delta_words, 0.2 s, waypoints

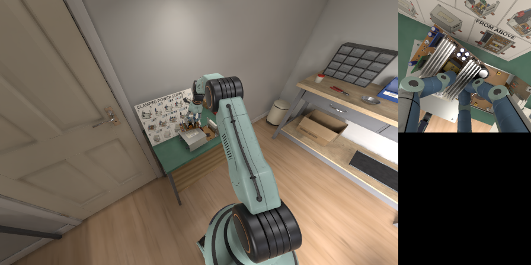R -42 616 705, -18 98 6, 88 14 45, 10, tips 0 -21 146, 0 7 145, -10 5 143. Base. Camera 769, 0 73 68, 100 0 0

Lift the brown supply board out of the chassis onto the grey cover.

R down 1 tipaway 0 open 19t500530482i469475465m530483475 B500500500
